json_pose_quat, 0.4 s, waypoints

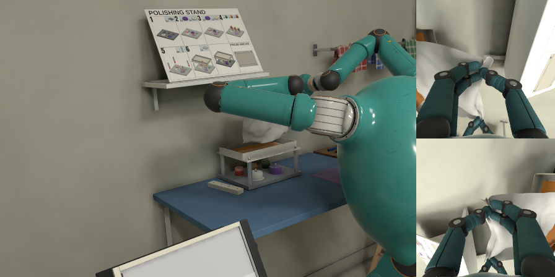R 548 -57 379, 99 1 -17, -17 0 -99, 0, tips 0 3 143, 12 16 145, -12 14 146. L 547 120 381, 99 0 -16, 16 -1 99, 0, tips 0 -3 143, 12 -17 146, -12 -15 146. Base. Camera -725 1092 558, 84 -50 -21, -52 -85 -7
{"right": {"position": [0.548, -0.057, 0.379], "rotation": [0.457, -0.542, 0.538, -0.456], "gripper": 0.000, "thumb": [0.000, 0.003, 0.143], "index": [0.012, 0.016, 0.145], "middle": [-0.012, 0.014, 0.146]}, "left": {"position": [0.547, 0.120, 0.381], "rotation": [0.456, 0.542, 0.535, 0.460], "gripper": 0.000, "thumb": [0.000, -0.003, 0.143], "index": [0.012, -0.017, 0.146], "middle": [-0.012, -0.015, 0.146]}, "base": [0.000, 0.000, 0.000]}

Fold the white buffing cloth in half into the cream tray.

{"right": {"position": [0.549, -0.058, 0.361], "rotation": [0.456, -0.548, 0.538, -0.451], "thumb": [0.000, 0.007, 0.141], "index": [0.012, 0.013, 0.144], "middle": [-0.012, 0.009, 0.144]}, "left": {"position": [0.547, 0.120, 0.362], "rotation": [0.450, 0.551, 0.538, 0.451], "thumb": [0.000, -0.008, 0.141], "index": [0.012, -0.013, 0.144], "middle": [-0.012, -0.011, 0.145]}}
